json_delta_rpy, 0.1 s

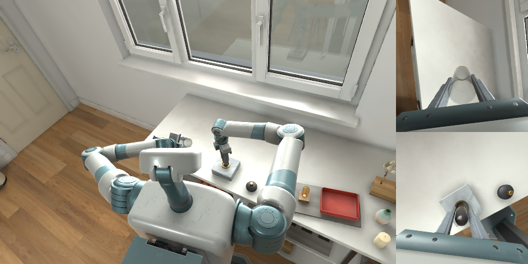R 564 49 100, 0 0 -100, -80 -60 0, 40. L 604 313 134, 67 1 -74, 74 -14 66, 58. Camera -223 -262 1260, 60 33 -73, 31 -93 -17

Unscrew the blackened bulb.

{"right": {"rotation": {"roll": 0.0, "pitch": 0.0, "yaw": -11.7}}, "left": {"grip": 0.39}}
